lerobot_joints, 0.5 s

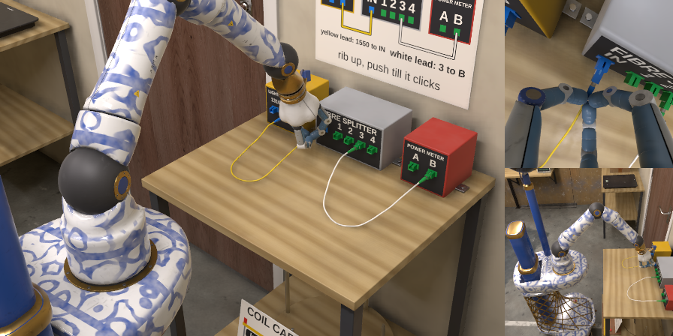R joints -13 43 -22 97 35 22 71, 650 -40 49, 39 -5 -92, -20 -98 -3, 2, tips 0 -11 133, 5 6 133, -8 5 131. Torso joints 501. Base. Camera -520 -758 868, 67 51 -55, 58 -81 -4
{"j1.pos": -13.0, "j2.pos": 42.7, "j3.pos": -22.4, "j4.pos": 97.0, "j5.pos": 34.9, "j6.pos": 22.2, "j7.pos": 70.7, "grip.pos": 2, "thumb_x.pos": 0.0, "thumb_y.pos": -10.6, "thumb_z.pos": 133.4, "index_x.pos": 4.6, "index_y.pos": 5.8, "index_z.pos": 132.9, "middle_x.pos": -8.2, "middle_y.pos": 5.2, "middle_z.pos": 131.4, "t1.pos": 501.3, "forward.pos": 0.0, "left.pos": 0.0, "turn_left.pos": 0.0}

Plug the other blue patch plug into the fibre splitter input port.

{"j1.pos": -10.8, "j2.pos": 40.4, "j3.pos": -18.3, "j4.pos": 101.7, "j5.pos": 37.3, "j6.pos": 13.6, "j7.pos": 66.9, "grip.pos": 0, "thumb_x.pos": 0.0, "thumb_y.pos": -6.2, "thumb_z.pos": 130.8, "index_x.pos": 1.7, "index_y.pos": 0.8, "index_z.pos": 129.0, "middle_x.pos": -5.3, "middle_y.pos": 2.4, "middle_z.pos": 129.7, "t1.pos": 501.3, "forward.pos": -0.1, "left.pos": 0.0, "turn_left.pos": 0.0}
